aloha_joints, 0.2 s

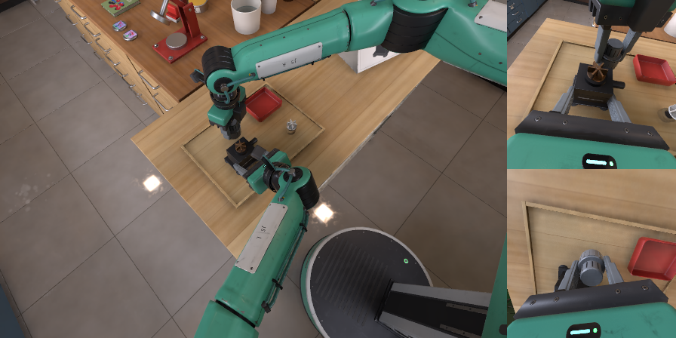R joints 86 13 -98 58 -89 80 -141, 738 -72 55, 0 1 -100, 11 -99 -1, 46. L joints 74 22 -102 104 14 -67 91, 648 -18 40, 79 -20 -58, -24 -97 1, 62. Torso joints 643. Base. Camera 469 193 615, 24 -31 -92, -83 -55 -3
[1.298, 0.378, -1.783, 1.809, 0.249, -1.172, 1.588, 0.56, 1.498, 0.224, -1.716, 1.018, -1.546, 1.389, -2.458, 0.42, 0.643, 0.000, 0.000, 0.000]

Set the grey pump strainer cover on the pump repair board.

[1.297, 0.378, -1.783, 1.808, 0.246, -1.171, 1.590, 0.44, 1.487, 0.225, -1.723, 1.024, -1.559, 1.370, -2.429, 0.31, 0.643, 0.000, 0.000, 0.000]
